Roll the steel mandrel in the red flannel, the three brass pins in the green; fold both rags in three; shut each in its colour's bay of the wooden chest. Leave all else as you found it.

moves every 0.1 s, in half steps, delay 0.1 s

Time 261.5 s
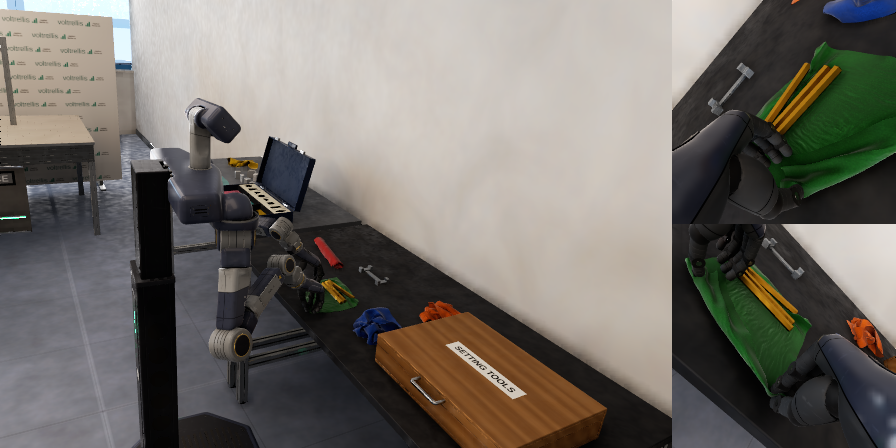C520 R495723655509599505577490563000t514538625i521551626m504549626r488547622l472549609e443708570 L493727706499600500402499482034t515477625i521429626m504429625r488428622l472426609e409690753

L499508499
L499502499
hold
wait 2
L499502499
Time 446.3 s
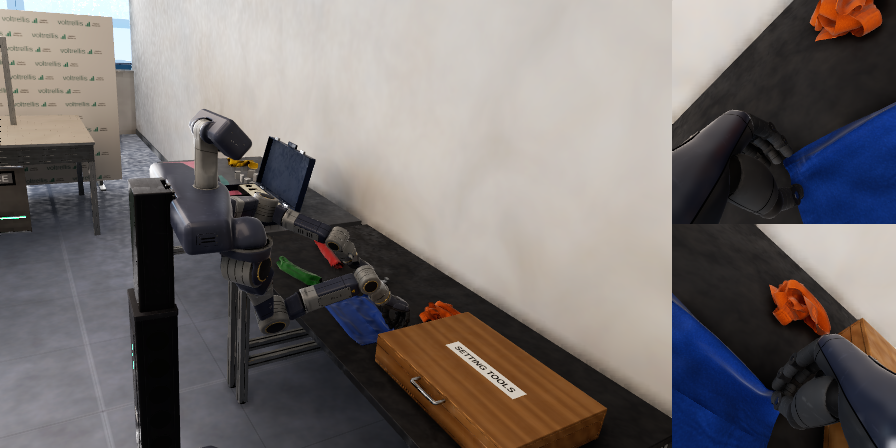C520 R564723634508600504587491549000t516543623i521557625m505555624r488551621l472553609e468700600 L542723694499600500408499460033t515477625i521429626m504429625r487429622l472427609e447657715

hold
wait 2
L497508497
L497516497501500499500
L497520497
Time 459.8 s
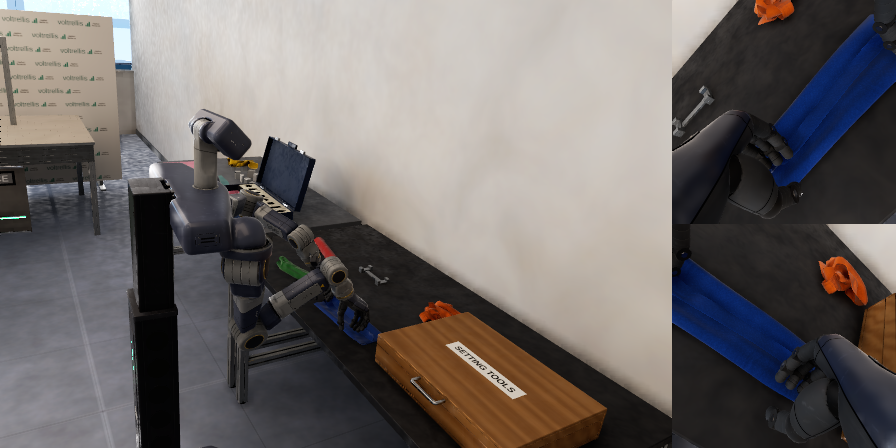C520 R527720625488599495583513554028t515525624i521568625m504569625r487569622l473571609e452708590 L505720669487599494405486471028t515474624i521432626m504432626r488431622l472430609e432658721

R518496498501498496500 L505496510503494497500
R530494497502496494500 L508496515502490494500
R538492496504496493500 L511496521504486493500
R540492498504496493500 L511496523505484491500
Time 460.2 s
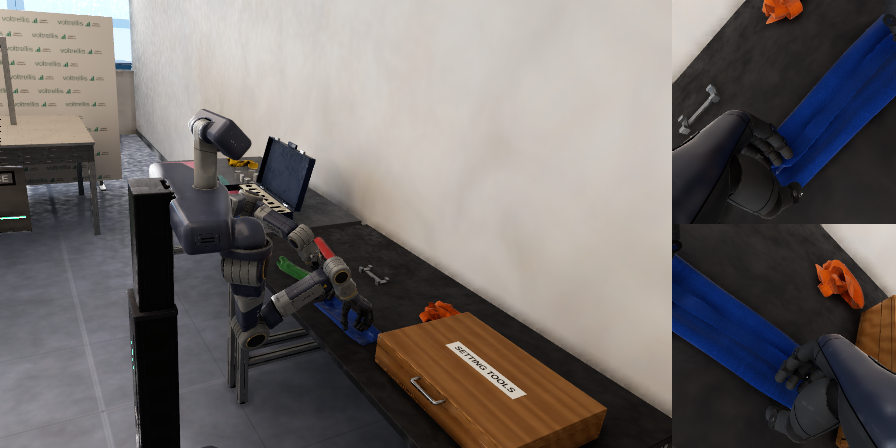C520 R531719624490599495582511556028t515525624i521568625m504569625r487569622l473571609e454707591 L507720671490599495407489466028t515474624i521432626m504432626r488431622l472430609e432658721

R540494498504496493500 L511494523507486493500
R541494496505496491500 L510494522507486493500e503498500
R540494498504498490500 L511494521505486491500e503496500
R532494497502498494500 L509496516504488493500
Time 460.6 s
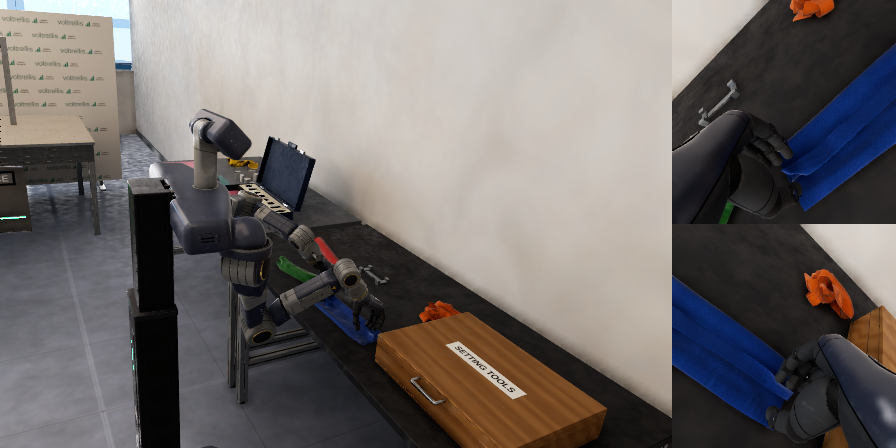C520 R541718624497600499581504559028t515525624i521568625m504569625r487569622l473571609e460705595 L510719677497600498411497454028t515474624i521432626m504432626r488431622l472430609e431658721

R522496496501498496500 L506498511503492497500
L502498504501496499500
R501498499501500499500
hold
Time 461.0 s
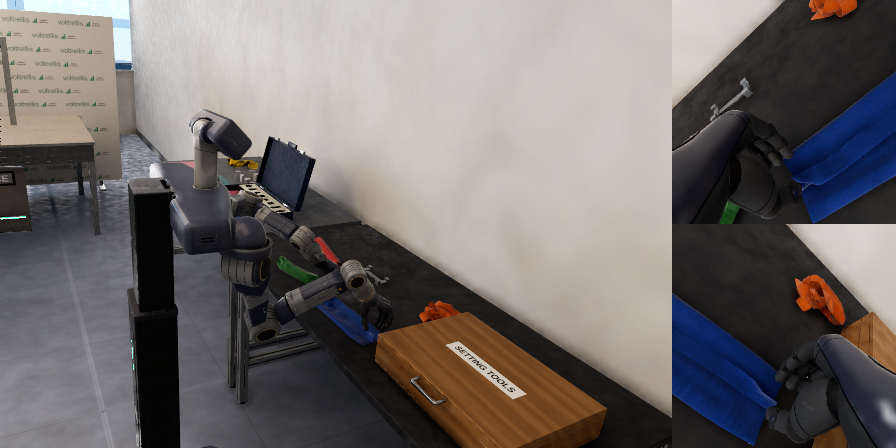C520 R546718624499600499580501559028t515525624i521568625m504569625r487569622l473571609e461704595 L511718680500600500414500450028t515474624i521432626m504432626r488431622l472430609e432659721

hold
R500510497 L498510496
R500520497e491504495 L497518495
R497524497501500499500e488506492 L497522495
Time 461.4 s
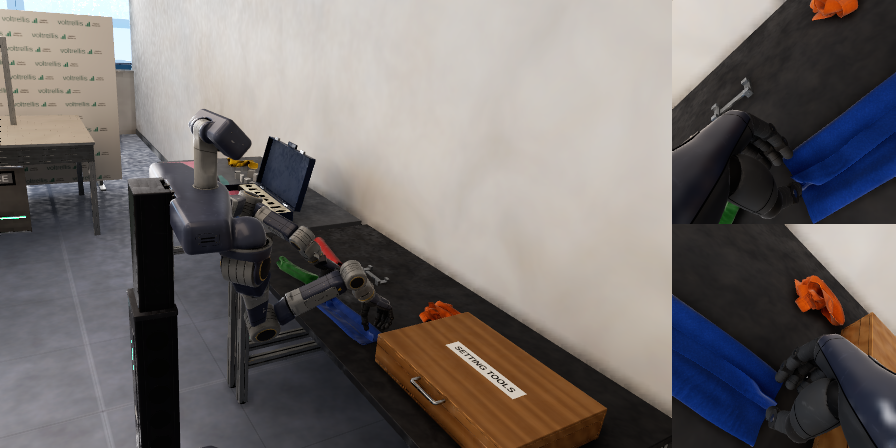C520 R546719624499600499580501559028t515525624i521568625m504569625r487569622l473571609e461705595 L511720680500600500414500450028t515474624i521432626m504432626r488431622l472430609e431660721

R497524497 L497522495
R498526496 L497520495
R500522497 L497520495
R500514497 L498512496
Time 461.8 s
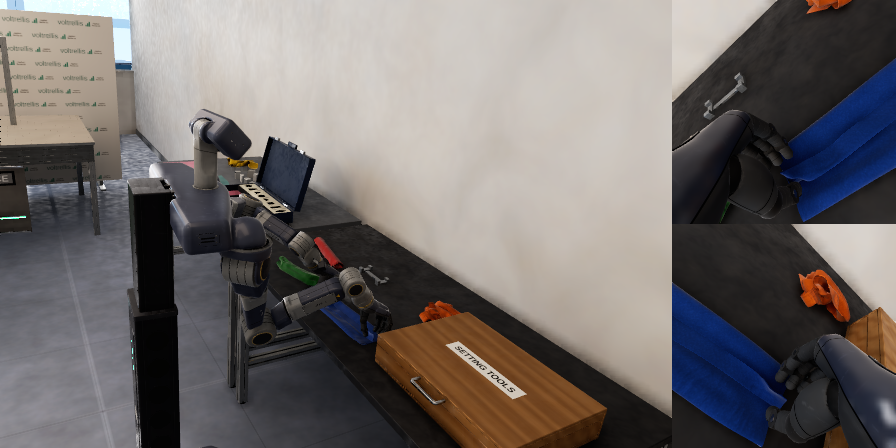C520 R546725624500600500580500559028t515525624i521568625m504569625r487569622l473571609e459707592 L511725679500600500414500450028t515474624i521432626m504432626r488431622l472430609e431663720

hold
hold
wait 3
L500498500
hold
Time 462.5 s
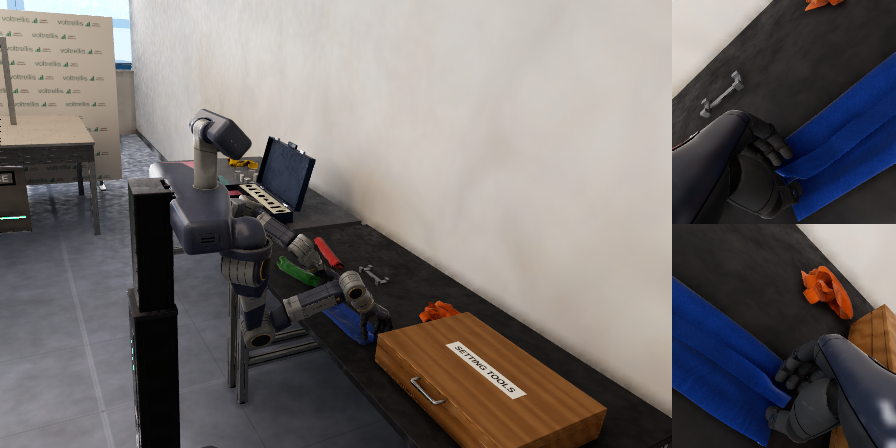C520 R546726624500600500580500559028t515525624i521568625m504569625r487569622l473571609e458707591 L511726679500600500414500450028t515474624i521432626m504432626r488431622l472430609e431663720

hold
hold
Rt500505500i500496500m500496500r500495500l500495500 Lt500495500i500506500m500506500r500505500l500505500
L497500497
Ri500495500m500496500r500495500l500495500 Lt500495500i500506500m500506500r500505500l500505500
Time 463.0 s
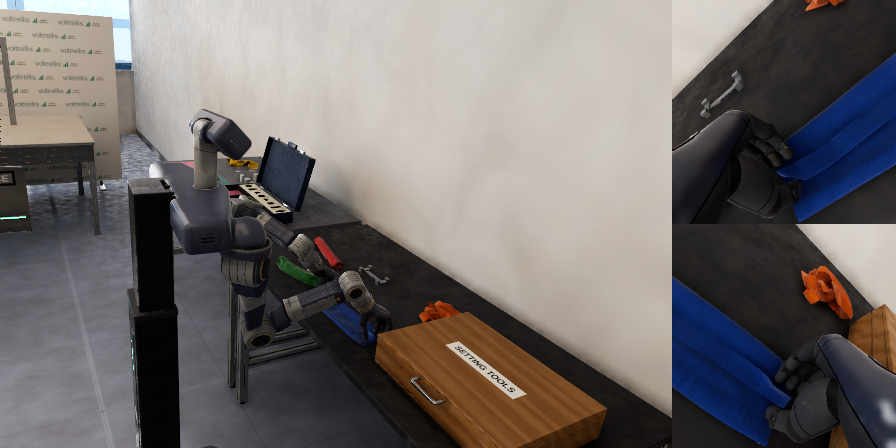C520 R546726624500600500580500559022t515528624i521566625m504566625r487565622l473567610e458707591 L511726679500600500414500450020t515471624i521436626m504436626r488435622l472433609e431663720

Rt500504500i500495500m500496500r500494500l500494500 Lt500496500i500506500m500506500r500506500l501506500
Rt500503500i500495500m500496500r500495500l500494500 L499498499t500496500i500506500m500506500r500505500l501506500
Rt500503500i500495500m500496500r500494500l500494500 Lt500496500i500506500m500506500r500506500l500506500
Rt500504500i500495500m500495500r500494500l500494500 Lt500496500i500506499m500506499r500506500l500506500
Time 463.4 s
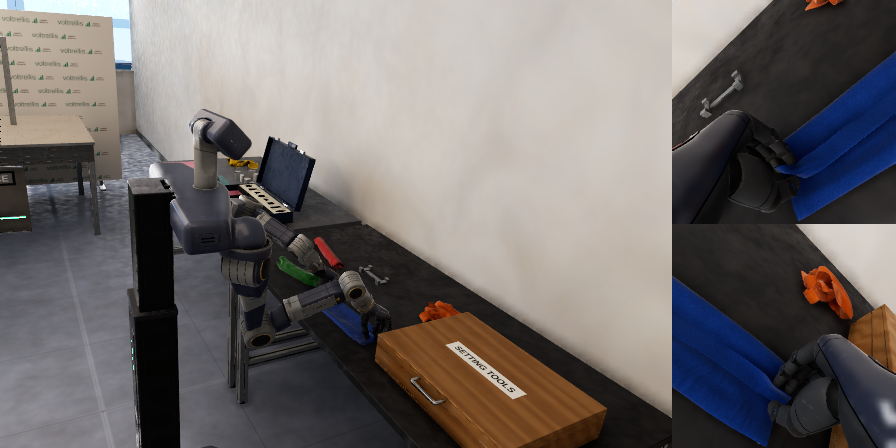C520 R546726624500600500580500559013t515532624i521560625m504561625r487559622l472560610e458707591 L511726679500600500414500450009t515466624i521443626m504443626r488441622l473440609e431663720

Rt500504500i500495500m500495500r500494500l500494500 Lt500496500i500506499m500506499r500506500l500506500
Rt500504500i500495500m500495500r500494500l500494500 Lt500495500i500506500m500506500r500506500l500506500
Rt500504500i500495500m500495500r500494500l500494500 Lt500495500m500505500r500506500l500506500
Rt500504500i500495500m500495500r500494500l500494500 Lt500495500i500505499m500505500r500506500l500506500
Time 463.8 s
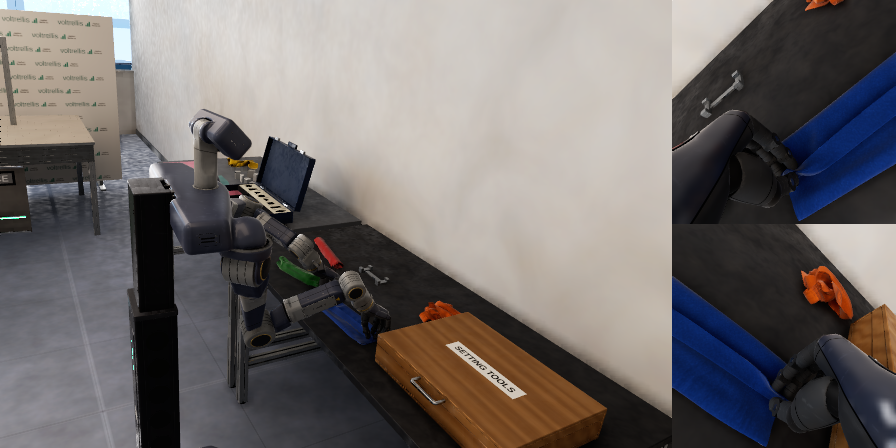C520 R546726624500600500580500559003t515537624i521554626m504555625r487552622l472553610e458707591 L511726679500600500414500450000t515463625i521448626m504449626r488448622l472447610e431663720

Rt500504500i500494499m500495500 Lt500494499i500505498m500505499r500505499
Rt500505500i500494499m500495500 Lt500493499
Rt500506500m500495500 Lt501488496i499506497
Rt500507500m500496500 Lt502479493i498510496m501505497
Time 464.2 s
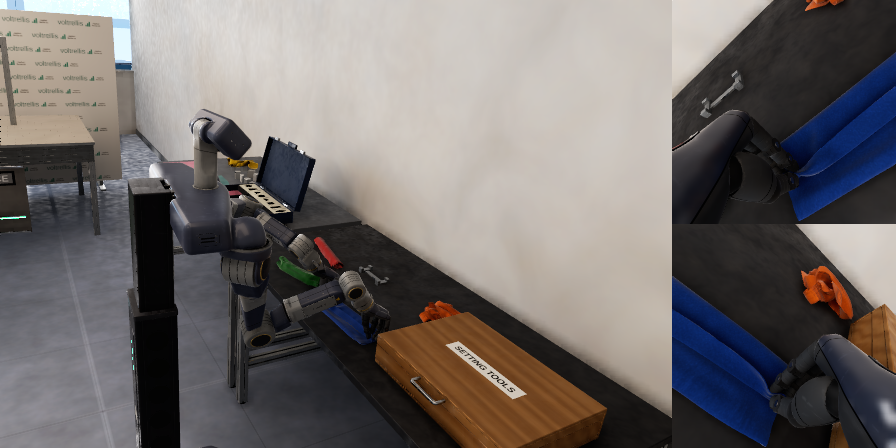C520 R546726624500600500580500559000t515539625i522551626m504550626r487548622l472549610e458707591 L511726679500600500414500450000t515464626i522451625m503452626r488453621l472451610e431663720

Rt500506499i499497499m500499499 Lt503473490i498513495m501507497
Rt501512496i499492497m501497498
Rt502520492i498488495m501494497 Lt503474490m501506497
Rt503524490i498485494m501492497 Lm501507496
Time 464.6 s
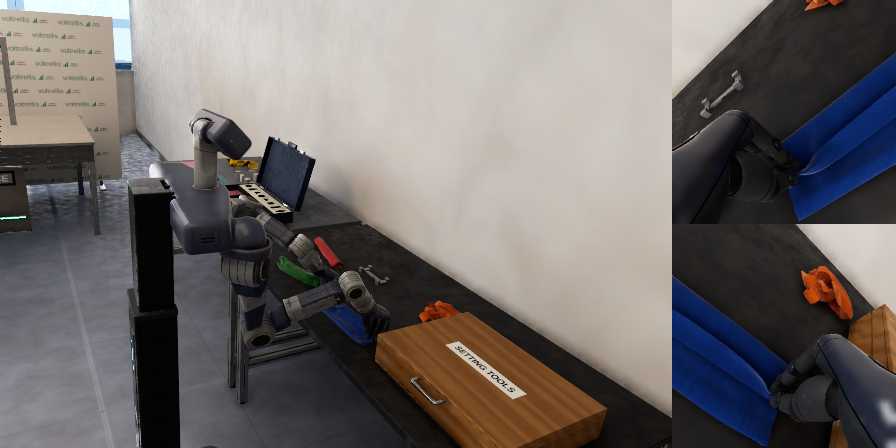C520 R546726624500600500580500559000t515541625i521551626m504549626r487548622l472549610e458707591 L511726679500600500414500450000t514461625i524451625m503451626r488453621l472451610e431663720

hold
hold
L497498497
hold
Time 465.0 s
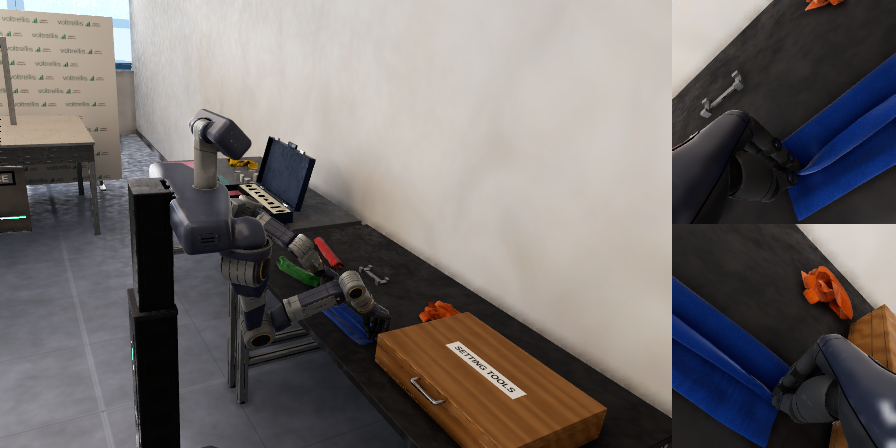C520 R546726624500600500580500559000t513541625i517550625m504548626r487548622l472549610e458707591 L511726679500600500414500450000t514460625i524451625m503451626r488453621l472451610e431663720

L497500497
L497500497
hold
R497500497 L497498497
hold
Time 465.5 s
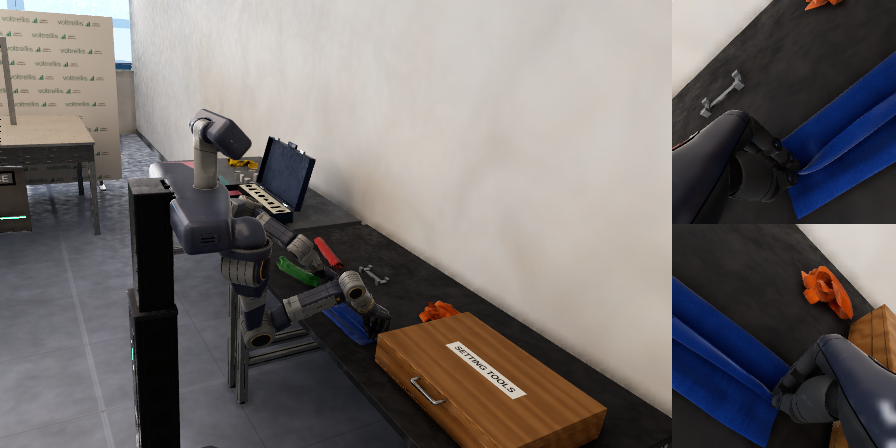C520 R546726624500600500580500559000t513541625i517550625m504548626r487548622l472549610e458707591 L510726679500600500414500450000t514460625i524451625m503451626r488453621l472451610e431663720

L497498497
R499498499
hold
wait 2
R496494496503500497500 L494494498504500496500
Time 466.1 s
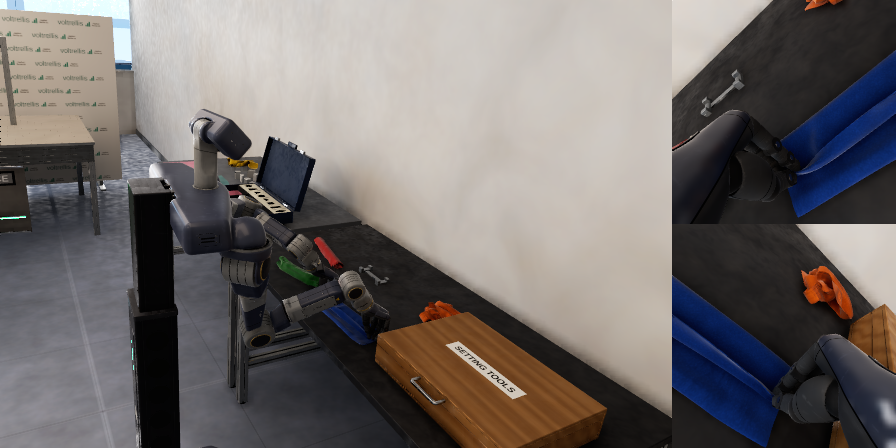C520 R546726624500600500580500559000t513541625i517550625m504548626r487548622l472549610e458707591 L510726679500600500414500450000t514460625i524451625m503451626r488453621l472451610e431663720

R493490493505500491500 L491488495507500493500
R488488489508500488500 L488486492508500488500e496498502
R488486487510500485500 L484486491510498485500
R488492487512500484500 L484490491512498484500
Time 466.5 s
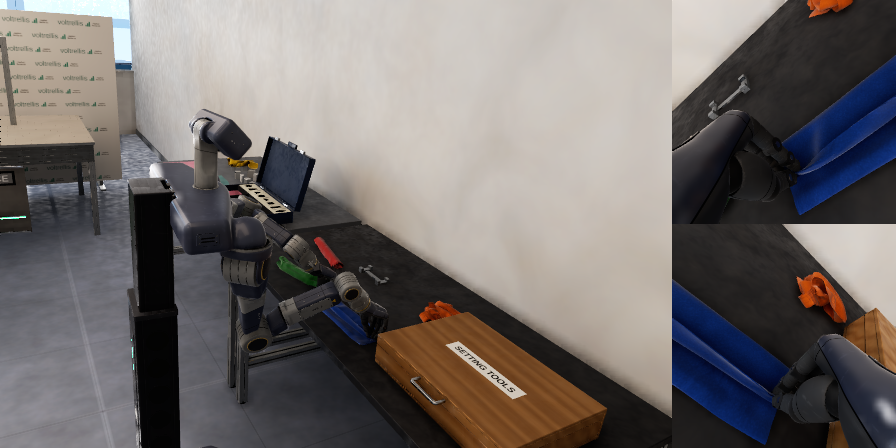C520 R544724623507600504580492559000t513541625i517550625m504548626r487548622l472549610e454710584 L508723678507600505414509450000t514460625i524451625m503451626r488453621l472451610e429664720

R488498487512500484500 L485496492512500484500
R489500488510500482500 L485500492512502484500
R488502489510500482500 L485504492512500484500
R487506488512502484500 L487506491512500484500
